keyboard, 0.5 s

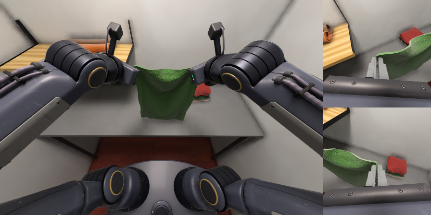R 127 234 361, -14 55 82, 92 -24 31, 3. L -109 234 361, 18 55 81, 88 28 -38, 4. Base. Head 0 52. Camera 1468, 0 79 61, 100 0 0

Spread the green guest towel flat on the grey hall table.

R> d3 f13 s41 k3 e4 l3 x3 L> a9 f14 s41 k2 q4 j2 z3
